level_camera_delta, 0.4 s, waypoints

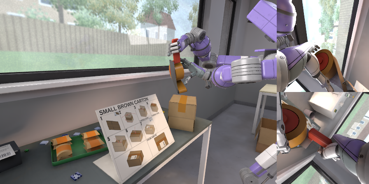R 147 -38 884, -94 27 22, -13 32 -94, 0, tips 35 66 101, 20 39 69, 5 37 67, -10 34 62. L 247 85 923, -97 22 -13, 25 73 -64, 96, tips 15 31 111, 21 -125 110, 4 -126 112, -13 -125 109. Base. Camera 477, 0 22 98, 100 -2 0

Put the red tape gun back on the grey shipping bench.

R501499500500500499500t499503498i499508483m500509495r498508486 L489500495500500500500t500500501i500502502m500502502r500499500 B500500500
